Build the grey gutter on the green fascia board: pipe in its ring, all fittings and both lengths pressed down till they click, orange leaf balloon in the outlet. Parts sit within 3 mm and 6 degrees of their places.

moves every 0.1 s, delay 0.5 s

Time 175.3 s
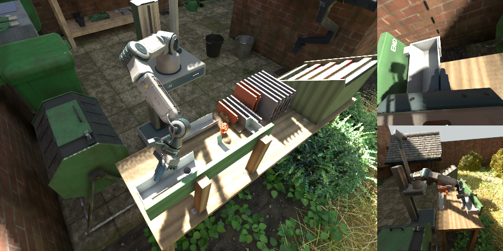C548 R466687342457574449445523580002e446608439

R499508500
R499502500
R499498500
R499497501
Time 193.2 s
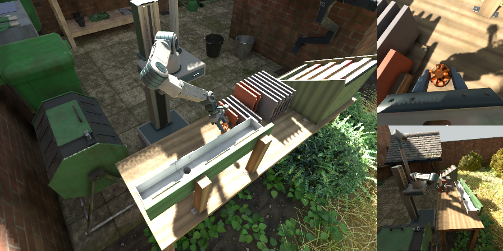C548 R556730445551582474455500410047e464625432

R488450513500504500500e491449517
R487447508500505500500e489442524
R485448499500506500500e485439531
R481451487500507500500e479440537
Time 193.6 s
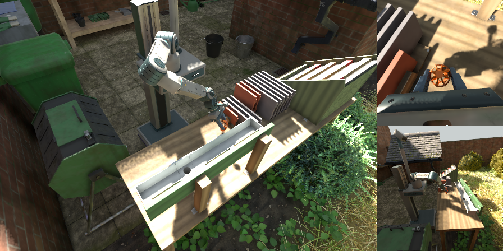C548 R554723447551582474455500410045e463619433

R477456477500507500500
R475463467500508500500
R474469460500509500500
R475474456500509500500
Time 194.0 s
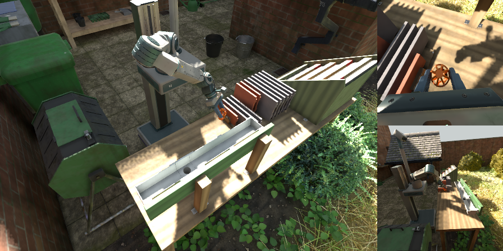C548 R550703451550582472451500413042e459599440

R475478453500509500500
R475482451500510500500
R475485449500510500500e514480520
R476487448500510500500e515486513
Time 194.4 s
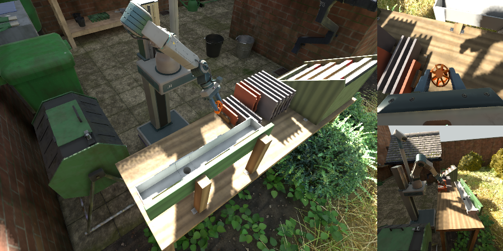C548 R541685443547582467442500418042e450576457

R478488447500510500500e504498501
R478490447500510500500e484514488
R477492447500510500500e472523481
R477492447500510500500
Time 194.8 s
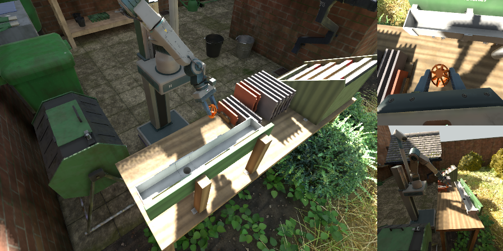C548 R530676424542582461432500427042e448564470

R478491447500509500500
R479490448499508500500
R478491447499508500500
R479491447499508500500
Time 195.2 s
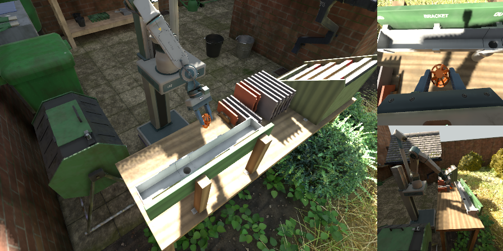C548 R520671403536582456422500437042e449563471

R479493448500507500500
R480503451500505500500e499527479
R483515457500504500500e503528479
R490525472499503501500e505523483
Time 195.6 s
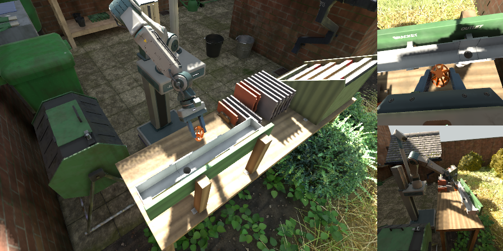C548 R511668382530582452415501448042e439573463

R495528487e504517488
R499525497e503510493
R500519500e503506495
R501511501
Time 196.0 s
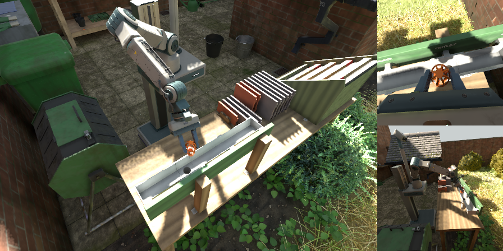C548 R501666361526582449410501456042e436585455

hold
hold
hold
R500504499500500499500
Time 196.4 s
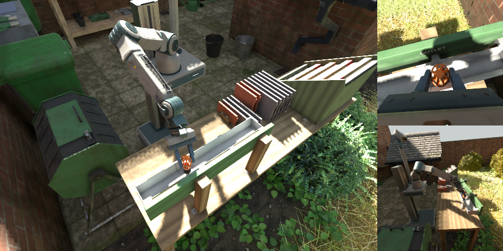C548 R498676353523582448409500458042e437593449

R501508499
R501509500
R501507500
R500505500
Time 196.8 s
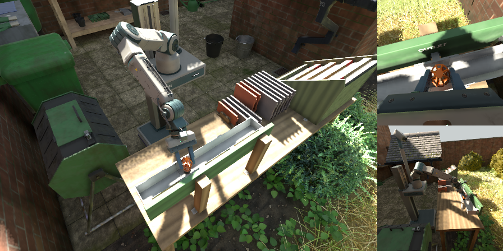C548 R499679353523582448409500458042e438593448

R500505500
hold
hold
hold
